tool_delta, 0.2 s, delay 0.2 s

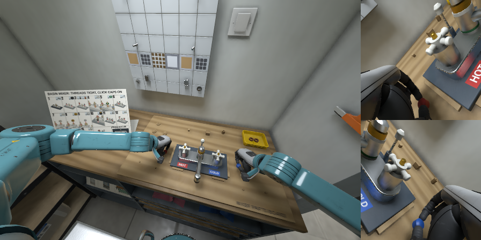R 265 523 263, 0 100 1, -3 -1 100, 5, tips 18 32 107, 18 60 108, 6 45 62. L -78 537 346, 0 100 1, -49 1 -87, 5, tips 18 -32 106, 18 -60 108, 6 -45 63. Base. Camera 578, 0 67 74, 100 0 0

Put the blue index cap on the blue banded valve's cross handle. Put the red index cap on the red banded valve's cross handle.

R538514446501500475495t500505497i501492496m500500500 L523492450499501515495t500495497i501507497m500500500
